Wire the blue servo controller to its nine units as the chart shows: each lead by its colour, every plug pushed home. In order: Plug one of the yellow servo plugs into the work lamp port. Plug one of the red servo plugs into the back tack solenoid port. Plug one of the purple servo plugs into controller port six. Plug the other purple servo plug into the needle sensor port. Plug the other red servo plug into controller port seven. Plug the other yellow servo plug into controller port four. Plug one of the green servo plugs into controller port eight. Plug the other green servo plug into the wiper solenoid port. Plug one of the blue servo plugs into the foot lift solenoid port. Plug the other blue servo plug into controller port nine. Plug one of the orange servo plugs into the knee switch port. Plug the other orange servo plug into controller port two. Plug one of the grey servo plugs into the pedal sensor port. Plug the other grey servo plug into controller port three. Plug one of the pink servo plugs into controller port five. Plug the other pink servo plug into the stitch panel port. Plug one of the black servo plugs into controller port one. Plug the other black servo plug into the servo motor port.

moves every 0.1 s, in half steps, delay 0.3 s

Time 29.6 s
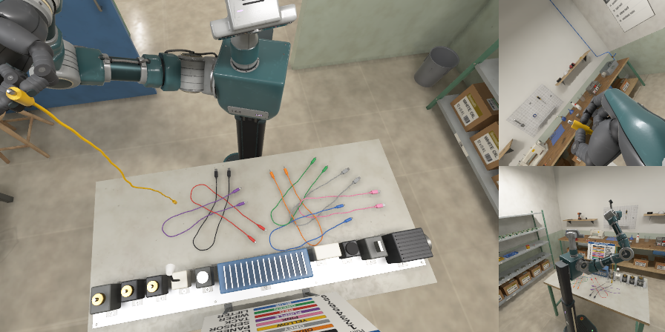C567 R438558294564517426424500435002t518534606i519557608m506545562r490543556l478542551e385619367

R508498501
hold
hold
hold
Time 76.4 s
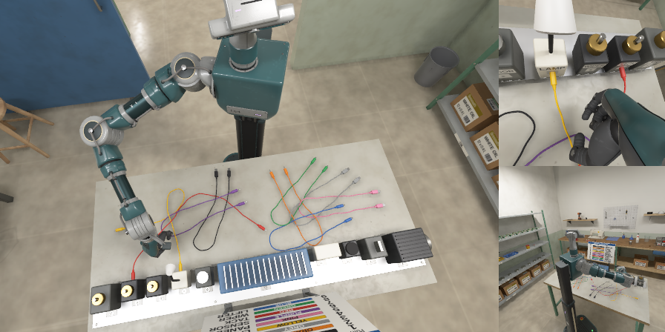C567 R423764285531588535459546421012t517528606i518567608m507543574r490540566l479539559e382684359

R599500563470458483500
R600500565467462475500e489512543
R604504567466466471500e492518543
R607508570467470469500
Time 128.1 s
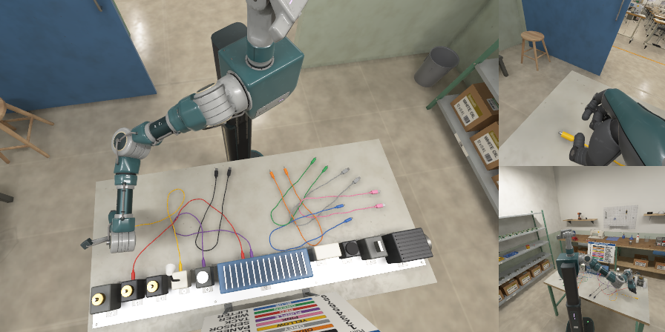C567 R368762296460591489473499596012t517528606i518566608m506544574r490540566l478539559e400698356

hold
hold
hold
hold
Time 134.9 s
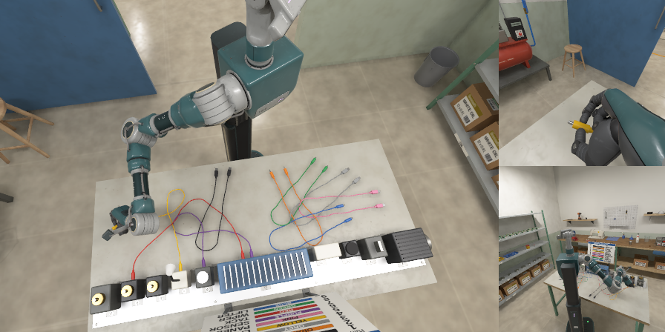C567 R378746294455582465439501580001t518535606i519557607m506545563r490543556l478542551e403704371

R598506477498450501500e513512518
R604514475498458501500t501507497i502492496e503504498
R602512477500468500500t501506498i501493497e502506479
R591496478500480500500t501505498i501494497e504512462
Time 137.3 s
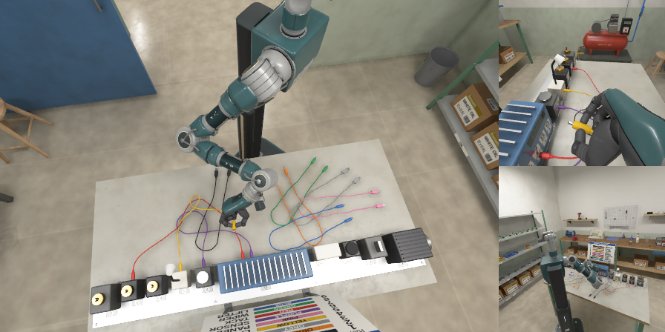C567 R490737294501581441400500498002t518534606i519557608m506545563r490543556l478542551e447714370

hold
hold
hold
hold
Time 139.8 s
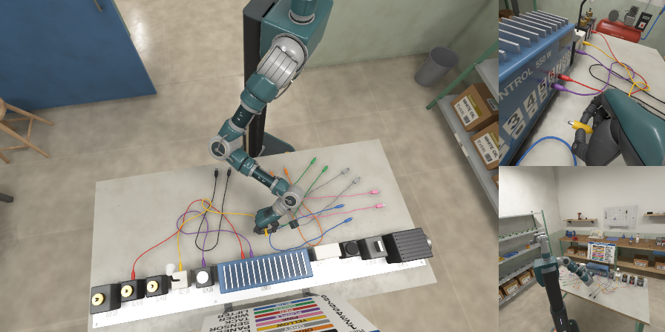C567 R516774292505591460401500487001t518535606i519556608m506545563r490543556l478542551e476722367

hold
R501498494
R502498486
R502498479500498500500
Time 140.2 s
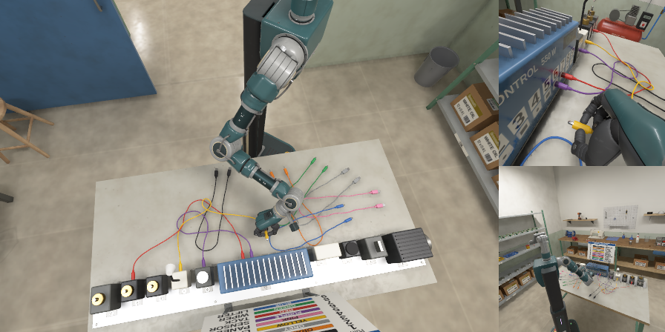C567 R516776290505591459401500487002t519534606i519556608m506545563r490543556l478542551e477723367

R503498478
R502498476503498500500
R502498476
R504498475500498500500
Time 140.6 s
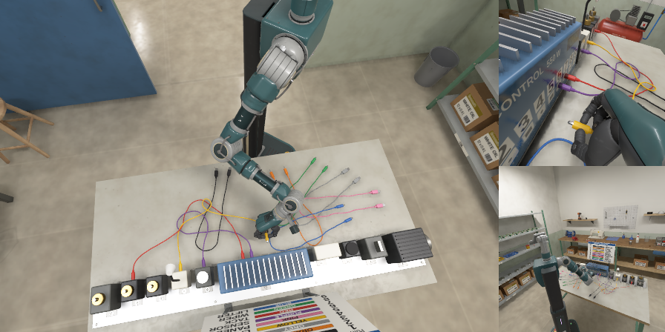C567 R517776288506591460401500486002t519534606i519556608m506545563r490543556l478542551e478723365

R503498478500498500500
R503498478500498500500
R503498478
R504498482
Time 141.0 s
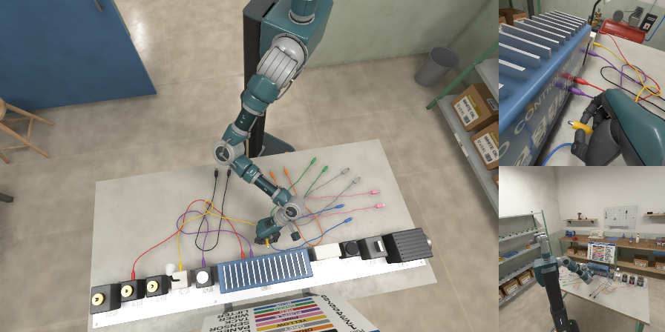C567 R517776282506592461401500485002t519534606i519556608m506545563r490543556l478542551e480722362

R503498488e505494486
R501500494
R502498496
R502498496
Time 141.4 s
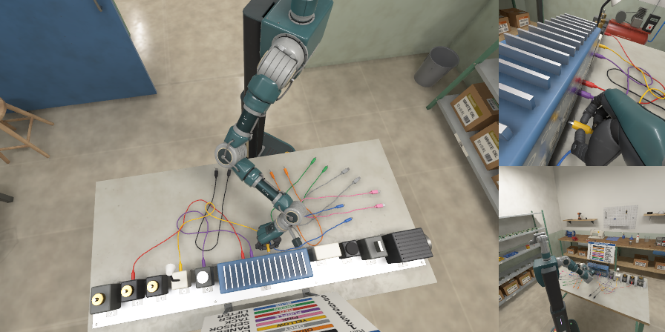C567 R518776277506592461401500484002t519534606i519556608m506545563r490543556l478542551e483722359

R504498495
Rt501506497i501494497
Rt501508497i501493497
Rt501509496i502492496
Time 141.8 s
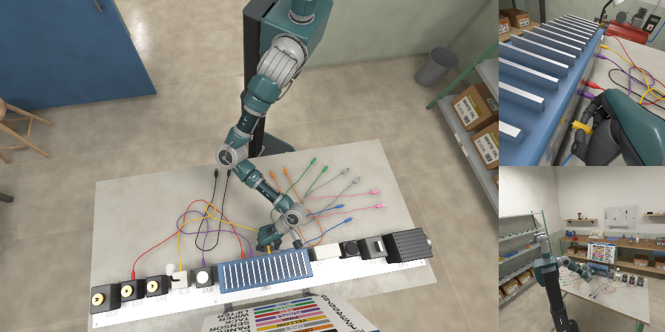C567 R518776276506592461401500484002t518534606i519557608m506545563r490543556l478542551e483721358

Ri502491495
Rt502512494i503488493
Rt503519489i504482487r500500501
R502496499t503520488i505481487
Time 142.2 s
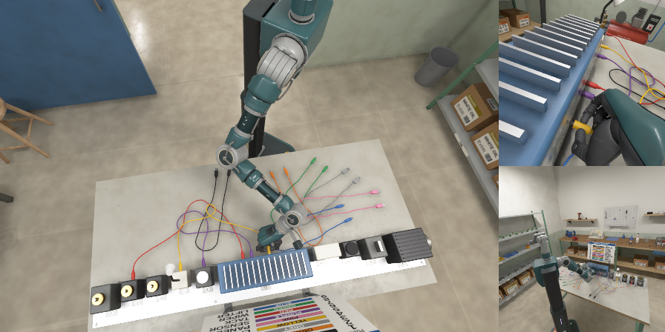C567 R518776276506592461401500484001t518535606i519557608m506545563r490543556l478542551e484721357

R501496494t503521488i505480486
R503496490r500500499
R503496488
R505496486
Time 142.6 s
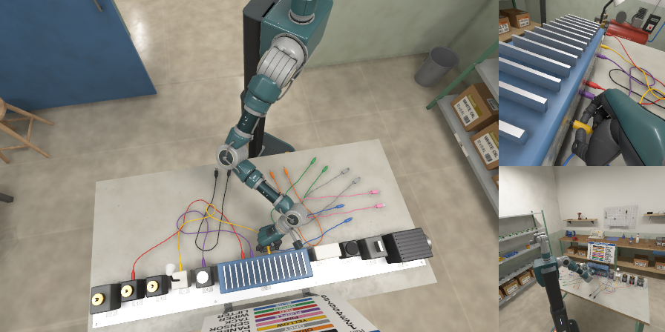C567 R518776276506592461401500484000t518535606i518557608m506545563r490543556l478542551e484721357

R505494484
R507494482
R507494480
R509496478
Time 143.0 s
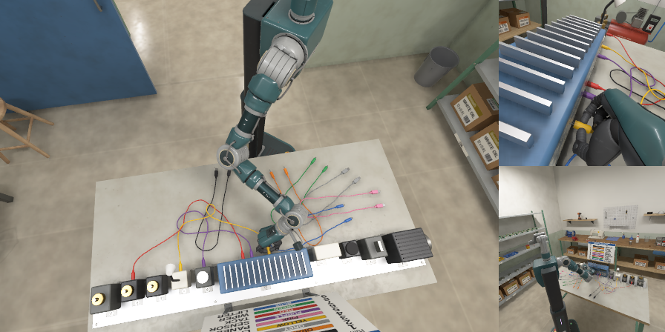C567 R518776275506592461401500485000t517536606i518557608m506545563r490543556l478542551e484721357

hold
hold
hold
R504496492
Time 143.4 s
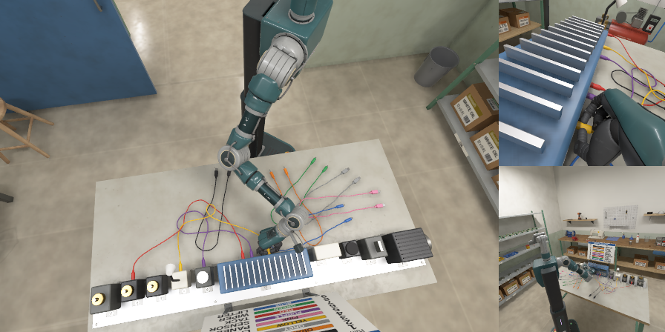C567 R519775273506592462401500485000t516536606i518557608m506545563r490543556l478542551e486721356

R502496496
R501498502t505520487
R499498506t504515491i504484490
R499498506t501506497i501494497
Rt499500500i500501500
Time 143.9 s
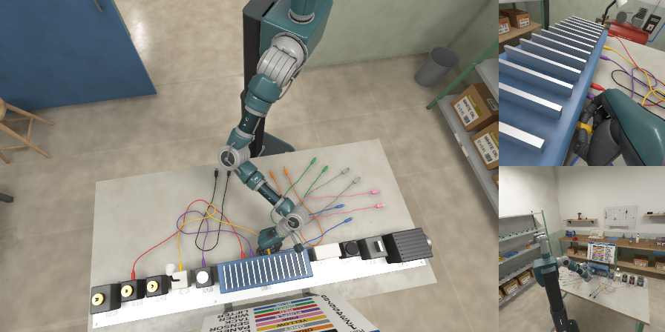C567 R519775273506592461401500485000t515536606i518557608m506545563r490543556l478542551e485721356

Rt499499500
Rt500498500i500502500
Rt500497501i500502500
Rt500496501i500503500
Rt499497500
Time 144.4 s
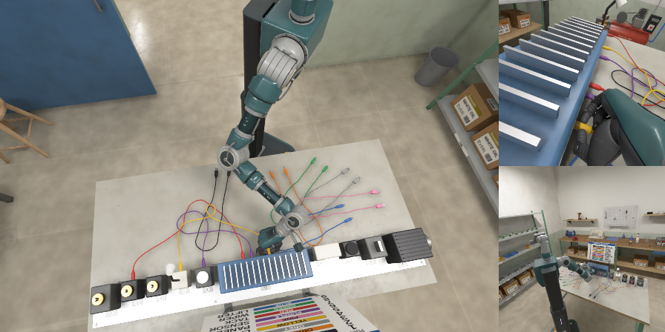C567 R519775274506592461401500484003t516534606i518559608m506545563r490543556l478542551e485721356

Rt500499499i499503499m500499504r500500503l501498502
Rt501501499m500498507r500499504l500499503
R499496506t502501500m500498507r500498507l501498506
R498478514m500500506l500499504
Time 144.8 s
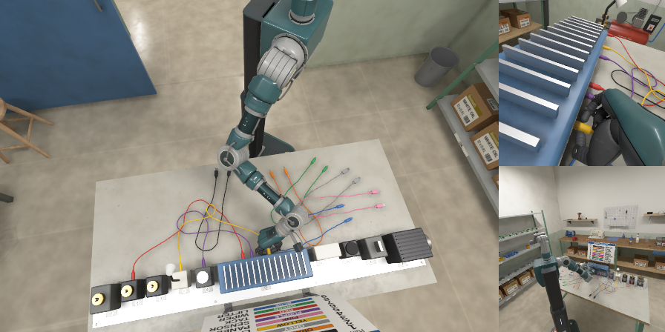C567 R519775274506592461401500484008t515530607i518562608m506545563r490543556l478542551e485721357

R500460527502500499500t501499500m500501504r500501503
R510454550505492494500m500500502r500500502l500500502e465488513
R528458571512482489500t500497500i500502500m500501502r500500502e459488523
R557470577520468483500r500499502l500500502e468492521
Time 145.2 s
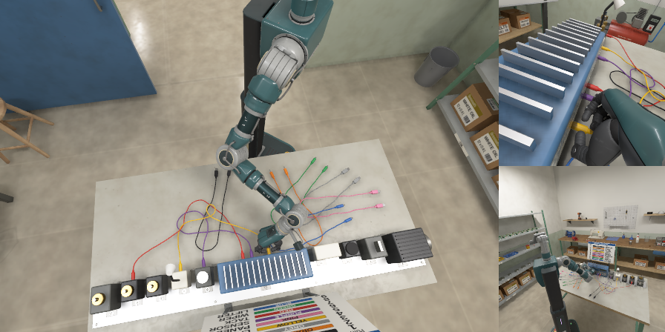C567 R518773275506592461401500484007t517531606i518564608m506543572r490541563l479540557e484721357

R586482576526454478500t500497500i500502500e484496512
R605490574529446479500r500499501e497498502
R612492577527442483500t500499500l501499501e508500491
R614494577522442489500e520502483
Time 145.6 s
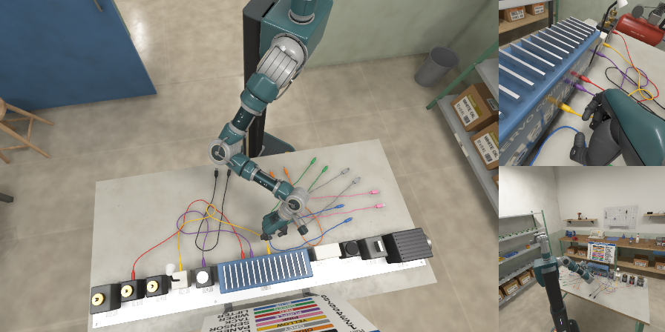C567 R527765289521594473406512469012t517528606i518566608m506544574r490541565l478540559e477719361

R614496577517442492500e528506477
R616496579508444497500e537508475
R616496579497446500500e543512478
R616494579487446500500e550514483
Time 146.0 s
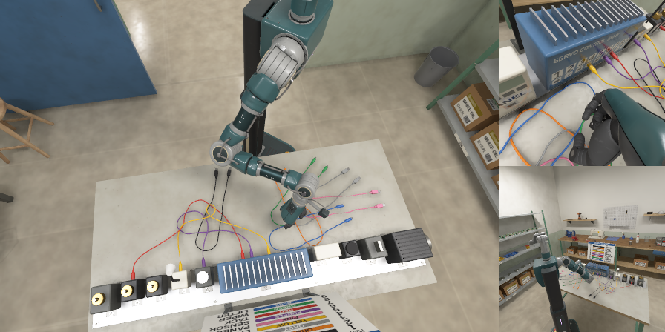C567 R550764306535594501426528438013t517527606i518566608m506544574r490540566l479539560e478719360

R613494578479448498500e550518490
R605494574474452495500e545518497
R593494568471458491500e538518501
R577496557473464490500
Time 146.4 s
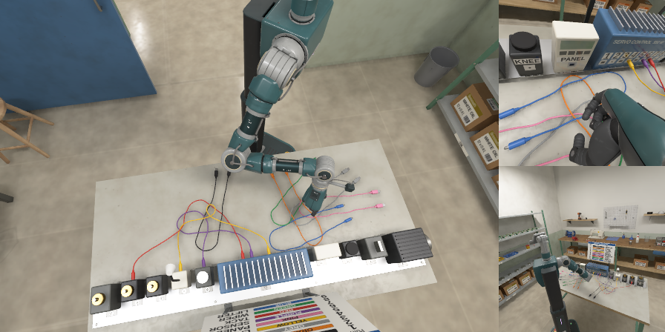C567 R574763322532594511456525414013t517527606i518566608m506544574r490540566l479539560e487722355

R563496548476470488500
R549496536482476489500
R536496528486482491500
R519498516491490494500
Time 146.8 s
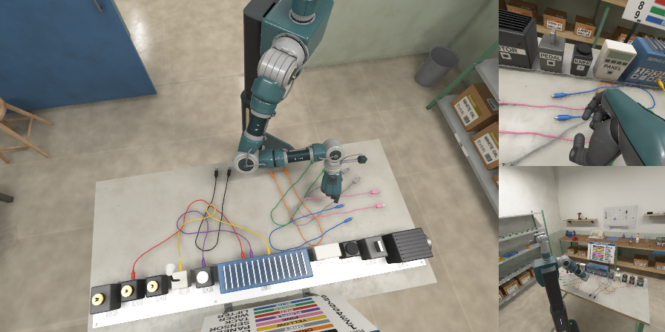C567 R593762335535594502484508402013t517527606i518566608m506544574r490540566l479539560e497726356

hold
R500500503
hold
hold
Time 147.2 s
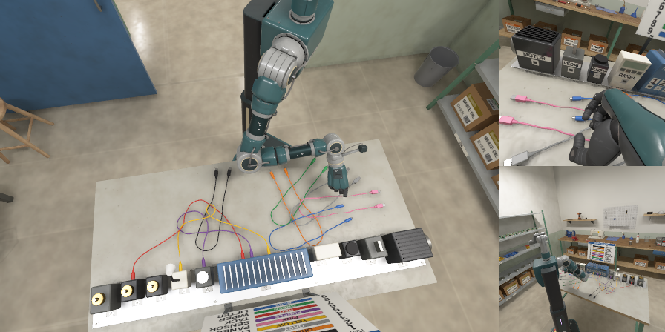C567 R599762339540592498495500400013t517527606i518566608m506544574r490540566l479539560e499728357

hold
hold
R498500501
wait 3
B498498500
B491492500
B482484500
B472476500
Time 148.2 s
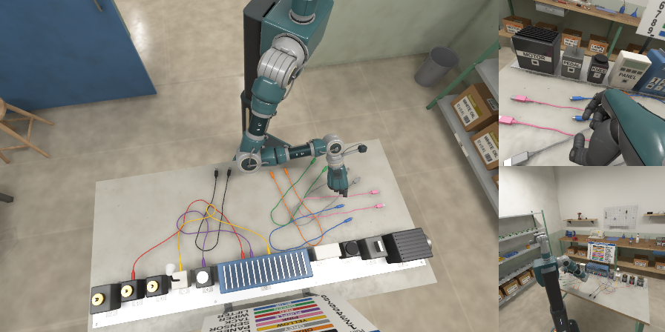C567 R599762339540592498494500400013t517527606i518566608m506544574r490540566l479539560e499728357

B463469500
B456463500
B452459500
B450457500
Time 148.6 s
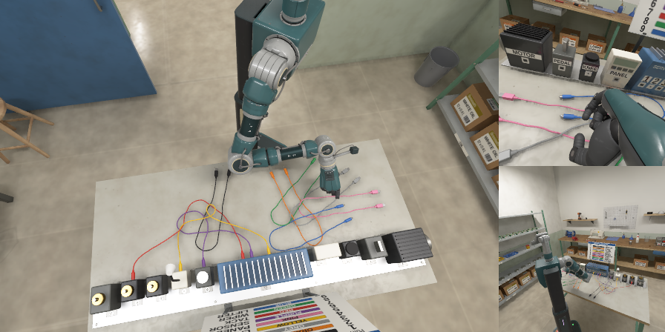C567 R588762337540592498494500400013t517527606i518566608m506544574r490540566l479539560e490727356

B449457500
B450458500
B453461500
B458465500
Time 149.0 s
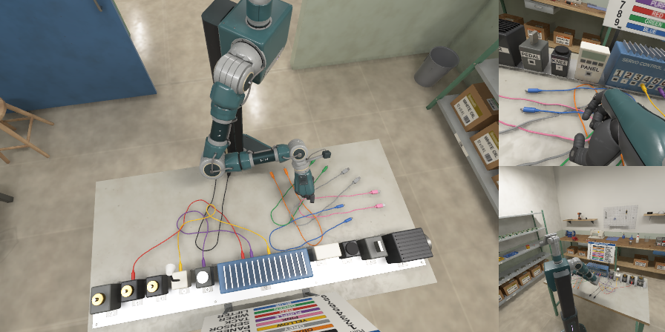C567 R562762332540591498494500400013t517527606i518566608m506544574r490540566l479539560e465728351

B465470500
B474477501
B483485501
hold
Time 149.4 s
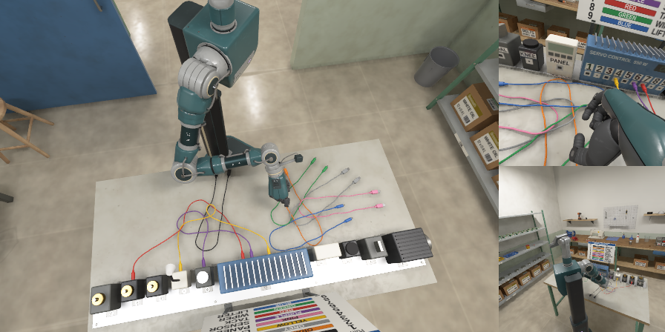C567 R537762328540591498494500400013t517527606i518566608m506544574r490540566l479539560e440728347

hold
hold
hold
hold
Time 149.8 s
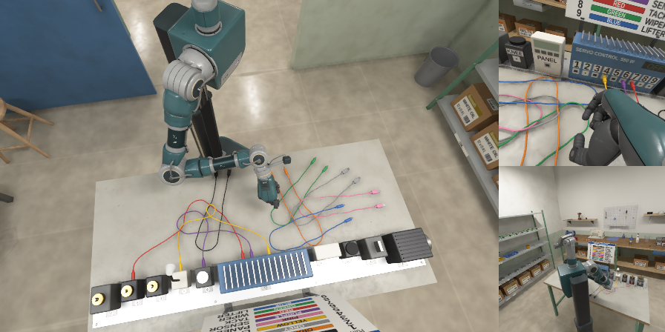C567 R529762327541591498495500400013t517527606i518566608m506544574r490540566l479539560e429728345

hold
hold
hold
hold
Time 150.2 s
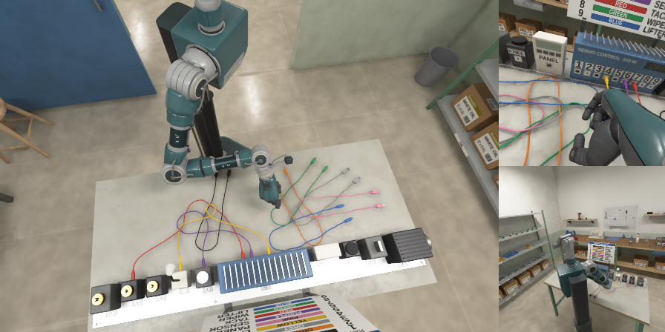C567 R530762327540592498495500400013t517527606i518566608m506544574r490540566l479539560e430728345

R516502515500492500500
R536506528500482500500
R558508541500472500500
R574510552500464500500
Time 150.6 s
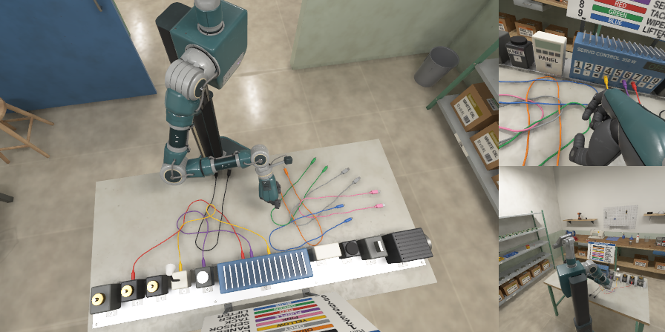C567 R530762327540592498495500400013t517527606i518566608m506544574r490540566l479539560e430728345

R590506565500456500500e558506491
R601502572499452498500e569502489
R605498574499450498500e577500490
R606500576502448499500
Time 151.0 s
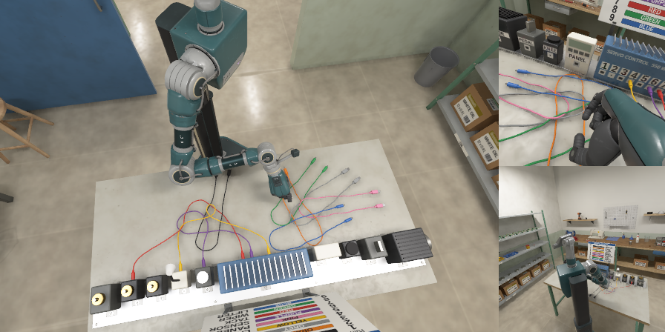C567 R543764337539592507517500401013t517527606i518566608m506544574r490540566l479539560e437730346

R605506574502448499500
R600514570502452499500
R584528560499460498500
R567540550499466498500
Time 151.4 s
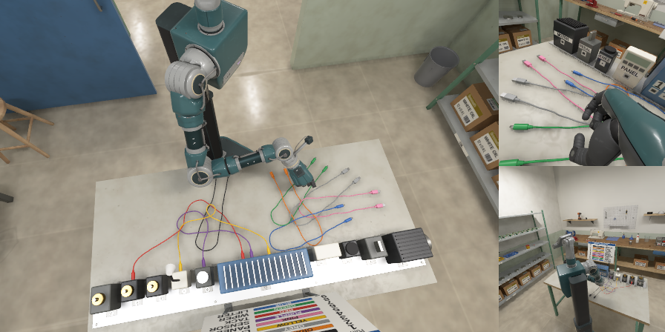C567 R565765352535592521551500414013t517527606i518566608m506544574r490540566l479539560e453730344

R546548535502476499500e542494506
R529548523502484499500e529496506
R513540510
R502530506
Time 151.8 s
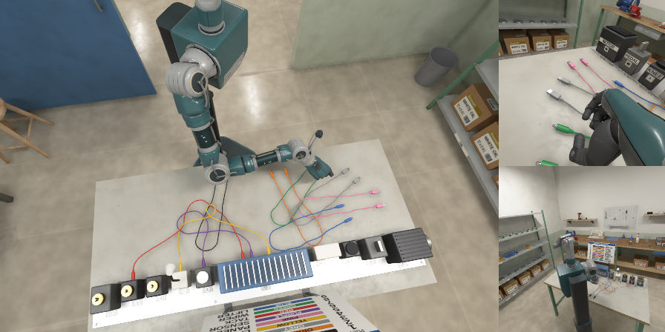C567 R582772364528592529572500431013t517527606i518566608m506544574r490540566l479539560e468730346

R498516504
hold
hold
hold
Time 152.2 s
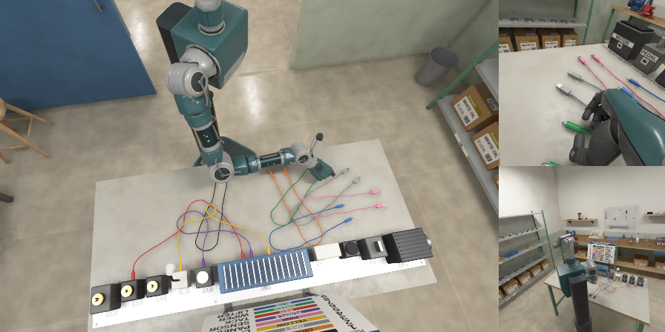C567 R584779366527591531576500435013t517527606i518566608m506544574r490540566l479539560e471729348

R505506504
R512512506
R516516508
R514516509498502501500
R509516508
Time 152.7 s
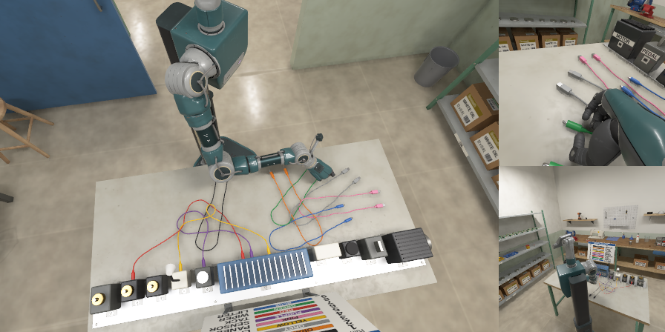C567 R585781366527591531576500435013t517527606i518566608m506544574r490540566l479539560e472730349

R502516503
R500514500
R498512501
R500508503
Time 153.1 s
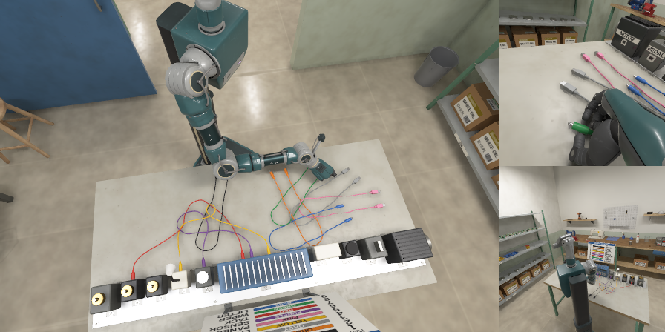C567 R588784367526592530575500434013t517527606i518566608m506544574r490540566l479539560e475730351

hold
R500506503500500500500
Rt500502501i500497500
Rt500504501i500495501
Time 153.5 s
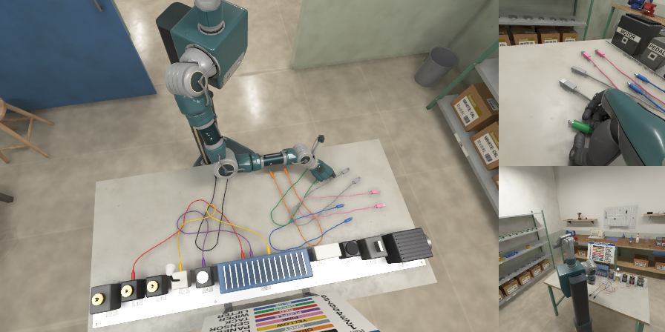C567 R588786367527591530575500434013t517527606i518566608m506544574r490540566l479539560e475731352

hold
Rt500504500i501495500
Ri501495500
R497506502t500503500i501495500
